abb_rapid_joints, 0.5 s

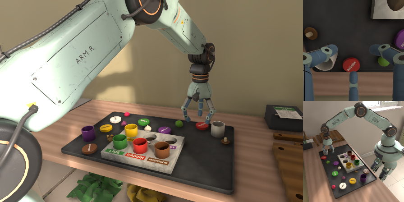R joints 18 44 70 3 59 -80, 575 -194 931, 0 0 -100, 49 87 0, 66, tips 0 -41 147, 35 21 146, -35 21 147. Torso joints 278. Base. Camera -128 -295 1267, 86 37 -35, 38 -92 -5
MoveAbsJ [18.4,43.8,70.0,3.1,58.9,-80.2], vmax, fine, tool0;
g_MoveTo 66.0;
Set_thumb [0.0,-41.1,146.6];
Set_index [35.4,20.7,146.5];
Set_middle [-35.1,20.6,146.6];
Set_torso [277.7];
Set_base [0.0,0.0,0.0];

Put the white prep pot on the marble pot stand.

MoveAbsJ [23.4,55.1,49.4,3.3,68.0,-84.8], vmax, fine, tool0;
g_MoveTo 66.7;
Set_thumb [0.0,-41.3,146.6];
Set_index [35.5,20.9,146.5];
Set_middle [-36.2,20.3,146.6];
Set_base [-0.2,-0.1,0.0];
